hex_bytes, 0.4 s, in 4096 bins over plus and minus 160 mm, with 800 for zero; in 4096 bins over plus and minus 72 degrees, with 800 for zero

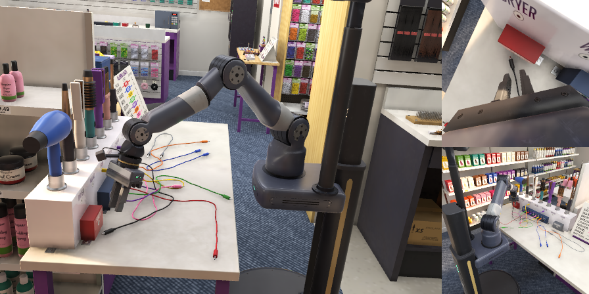R -263 586 1039, -23 94 -25, -74 0 67, 22. Base. Camera 661, 2 35 94, 100 -7 0

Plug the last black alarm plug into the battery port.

8247AC87581A8027C3CDB800800800
